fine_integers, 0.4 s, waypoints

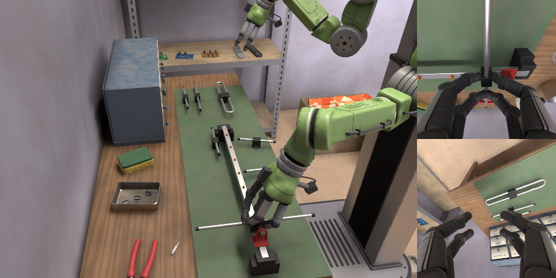R 358 -402 212, 39 -16 -91, 38 92 0, 50, tips 18 -33 146, 18 33 147, -18 33 147, -18 -33 147. L 493 334 81, 44 5 -89, 1 100 6, 12, tips 19 14 145, 18 -15 145, -18 -4 146, -18 4 146. Base. Camera 661 844 683, -11 -80 -58, -99 14 -1
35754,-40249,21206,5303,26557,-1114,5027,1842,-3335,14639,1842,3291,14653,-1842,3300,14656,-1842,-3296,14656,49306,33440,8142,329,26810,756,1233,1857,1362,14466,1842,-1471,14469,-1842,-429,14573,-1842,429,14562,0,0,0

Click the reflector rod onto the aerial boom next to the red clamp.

36292,-40023,21151,5298,26602,-1162,5044,1842,-3344,14636,1842,3306,14648,-1842,3316,14651,-1842,-3311,14651,49173,33522,8699,321,26880,687,53,1852,-2295,12053,1842,3564,10437,-1842,4466,9876,-1842,-4410,9773,66,10,-10
